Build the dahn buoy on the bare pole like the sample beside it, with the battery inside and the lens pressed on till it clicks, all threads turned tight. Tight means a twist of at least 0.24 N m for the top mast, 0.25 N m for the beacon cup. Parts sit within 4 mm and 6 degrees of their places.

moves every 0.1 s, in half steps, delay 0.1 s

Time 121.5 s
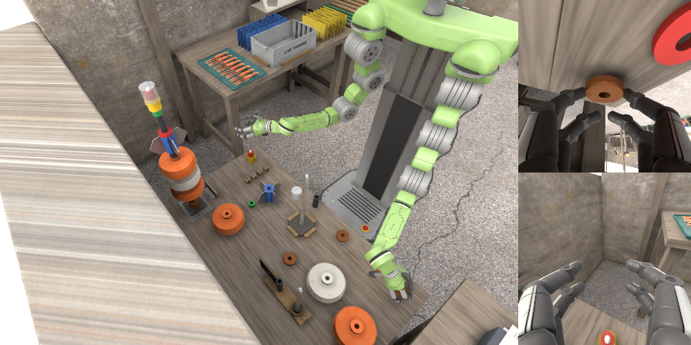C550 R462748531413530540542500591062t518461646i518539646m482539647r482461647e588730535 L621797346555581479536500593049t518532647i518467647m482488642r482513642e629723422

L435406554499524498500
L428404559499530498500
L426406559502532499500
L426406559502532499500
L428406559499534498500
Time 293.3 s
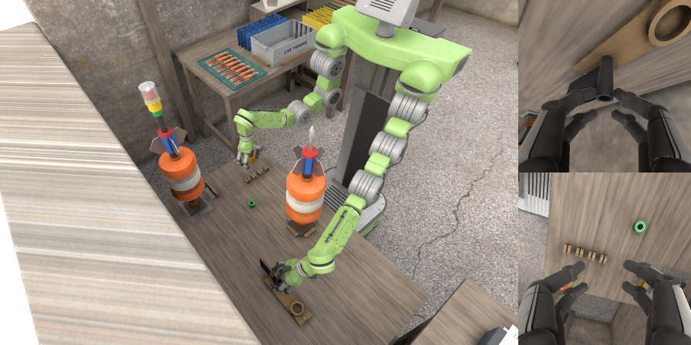C550 R472761485499600500446500416054t518465646i518535647m482534647r482465646e533725525 L500785350441581502497500400021t519518646i518482646m482484645r482516645e582716410

Lm500523487r500477487
Lt500473486i500537479m500523487r500477487
hold
hold
L501470504
L500444504
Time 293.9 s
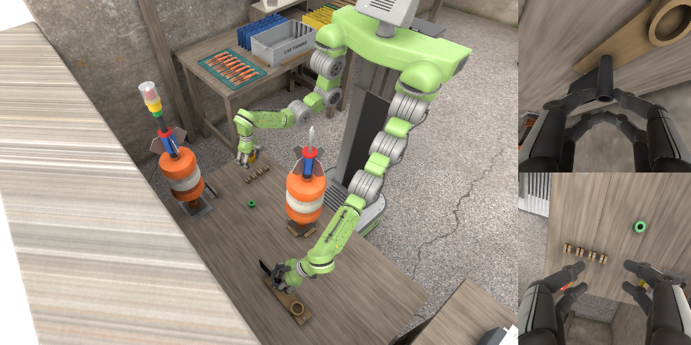C550 R472761485500600500446500416054t518465646i518535647m482534647r482465646e533725525 L500783350441581502497500400017t519517646i518483645m482495641r482505641e582717410

L500432504
L499428509
L497410520
L493394534
L491380544
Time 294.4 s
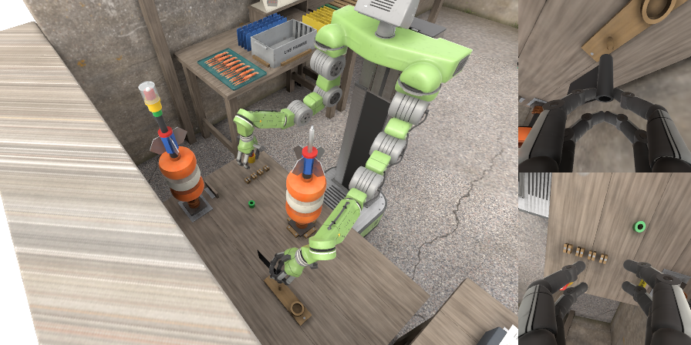C550 R472761485500600500446500416054t518465646i518535647m482534647r482465646e533725525 L499761354441581501498500400017t519517646i518483645m482495641r482505641e583715414

L489372551503500501500
L488372554
L486372554503500501500
L487372556
L485372557
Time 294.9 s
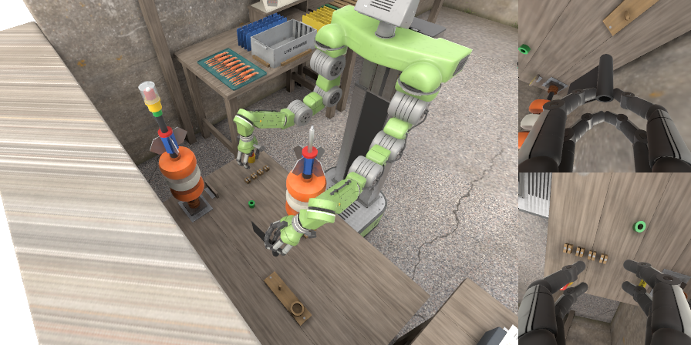C550 R472761485500600500446500416054t518465646i518535647m482534647r482465646e533725525 L495727368440580501499500400017t519517646i518483645m482495641r482505641e581706420

L485372557502500499500
L483372557503500501500
L484376559
L482376560
L482376560500500500500
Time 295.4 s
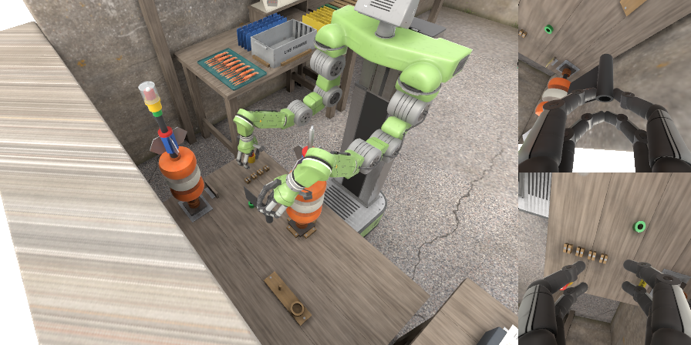C550 R472761485500600500446500416054t518465646i518535647m482534647r482465646e533725525 L490693383440580502499502400017t519517646i518483645m482495641r482505641e576687424

L482376560501498502500
L480378563
L480378563
Re497502499 L483378564e473410520
L484380566501500502500
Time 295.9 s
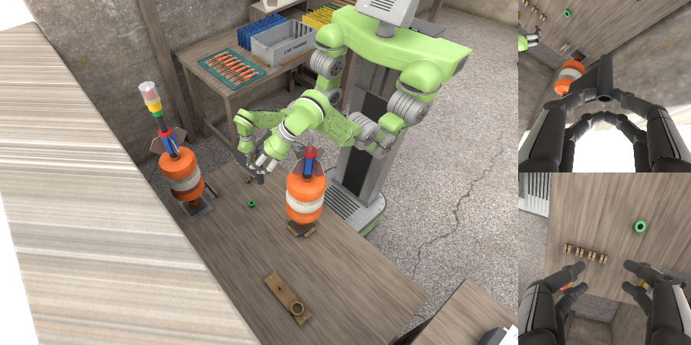C550 R472761485500600500446500416054t518465646i518535647m482534647r482465646e533725525 L485660400440580502500502400017t519517646i518483645m482495641r482505641e570663431

L486380567
L488382566501500502500
L492394560
L497412550
L500450528
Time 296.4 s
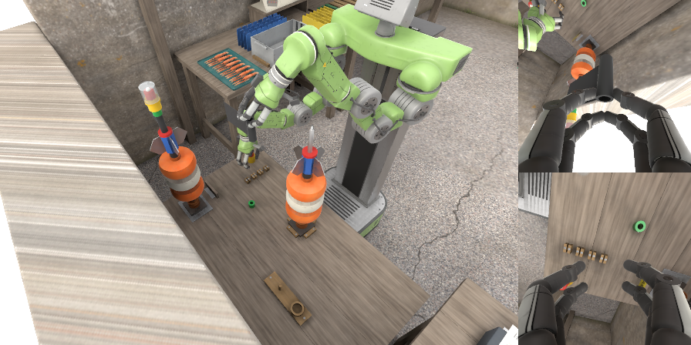C550 R472761485499600500446500416054t518465646i518535647m482534647r482465646e533725525 L481634415439580502500503400017t519517645i518483645m482495641r482505641e568641438

L501482508
L502498499501500502500
hold
B499500500
B493504500
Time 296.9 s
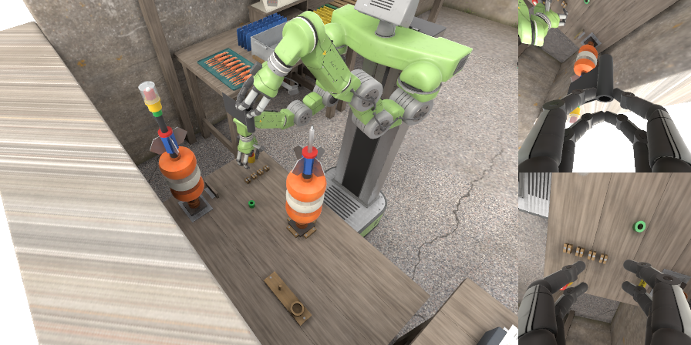C550 R472761485500600500446500416054t518465646i518535647m482534647r482465646e533725525 L481630417439579502500503400017t519517645i518483645m482495641r482505641e568636440

B483511500
B470518499
B460524499
B452529500
B449531500
